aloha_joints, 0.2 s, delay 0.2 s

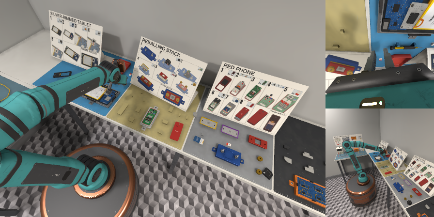R joints -14 -17 130 11 39 -23, 536 143 52, 43 23 -87, -49 87 -1, 22. Camera 108 -433 780, 49 29 -82, 58 -81 6
[-0.240, -0.302, 2.272, 0.189, 0.686, -0.394, 0.20]

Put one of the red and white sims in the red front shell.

[-0.388, -0.195, 2.226, -0.384, 0.467, 0.552, 0.20]
